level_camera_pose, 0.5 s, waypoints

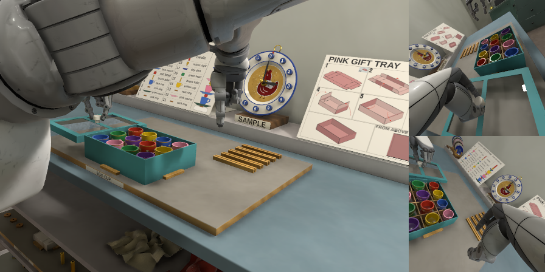R 48 170 714, 1 100 0, 14 0 99, 29, tips 13 19 134, 16 82 136, 7 47 80, -11 44 71. L -314 263 1002, 0 100 0, -99 0 15, 8, tips 16 -33 134, 17 -67 135, 7 -47 74, -11 -43 67. Camera 349, 2 29 96, 100 -7 0
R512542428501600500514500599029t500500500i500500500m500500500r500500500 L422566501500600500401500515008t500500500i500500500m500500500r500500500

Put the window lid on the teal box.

Rt500499500r500500499 L426551496500600499404500529000t502485496i502514495m500500494r500498494
